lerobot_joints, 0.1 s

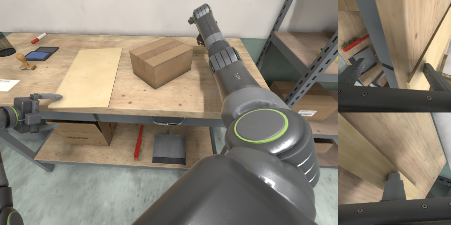R joints 56 56 36 6 -83 -39, 578 -766 937, 6 -59 -81, 8 -80 59, 0. L joints 51 3 64 51 -80 38, 706 5 867, 29 -75 -60, 21 -56 80, 110. Torso joints 602. Camera 113 -54 1311, 50 -44 -74, -66 -75 0
{"right_j1.pos": 56.3, "right_j2.pos": 55.9, "right_j3.pos": 35.9, "right_j4.pos": 5.6, "right_j5.pos": -83.5, "right_j6.pos": -38.6, "right_grip.pos": 0, "left_j1.pos": 51.2, "left_j2.pos": 3.0, "left_j3.pos": 63.8, "left_j4.pos": 50.7, "left_j5.pos": -80.1, "left_j6.pos": 38.1, "left_grip.pos": 100, "t1.pos": 601.7}

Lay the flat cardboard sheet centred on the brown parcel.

{"right_j1.pos": 53.5, "right_j2.pos": 58.7, "right_j3.pos": 35.8, "right_j4.pos": 9.1, "right_j5.pos": -82.1, "right_j6.pos": -40.2, "right_grip.pos": 0, "left_j1.pos": 48.9, "left_j2.pos": 4.6, "left_j3.pos": 67.2, "left_j4.pos": 51.1, "left_j5.pos": -82.6, "left_j6.pos": 38.7, "left_grip.pos": 100, "t1.pos": 600.9}
